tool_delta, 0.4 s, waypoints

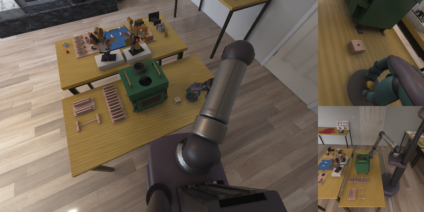R 249 851 538, -1 100 0, -90 -1 43, 27, tips 15 26 124, 24 67 126, 6 68 125, -10 40 66, -21 39 60. Base. Camera 881, 0 88 47, 100 0 0

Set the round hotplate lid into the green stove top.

R500500500500500500488t500505500i500493499m500494500r500500501l500499500 B500500500
